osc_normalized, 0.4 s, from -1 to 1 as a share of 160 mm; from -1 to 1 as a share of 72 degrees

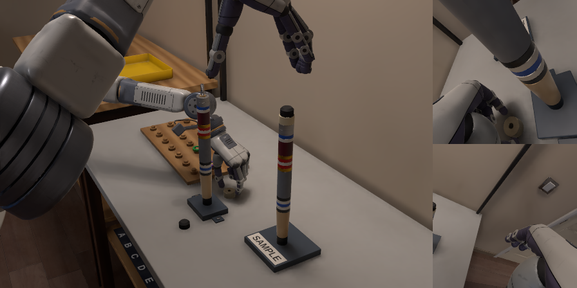R 556 -188 1226, 0 0 -100, 100 0 0, 96, tips 15 -12 123, 21 106 124, 4 106 125, -13 107 122, -28 104 102. L 610 254 767, 0 0 -100, -62 79 0, 23, tips 15 -20 124, 15 -73 126, 7 -43 74, -10 -40 66, -21 -39 59. Base. Camera 386 -806 1424, 16 88 -44, 98 -19 -3

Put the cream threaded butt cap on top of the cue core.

[0.000, 0.000, 0.000, 0.000, 0.000, 0.000, -1.00, 0.000, 0.000, 0.000, 0.000, 0.000, 0.000, 0.000, 0.000, 0.000, 0.000, 0.000, 0.000, 0.000, 0.000, 0.000, -0.002, 0.002, -0.035, 0.000, 0.000, 0.000, 1.00, 0.003, -0.037, -0.001, 0.003, 0.031, -0.003, 0.000, 0.000, 0.000, 0.000, 0.000, 0.000, 0.000, 0.000, 0.000, 0.000, 0.000, 0.000]
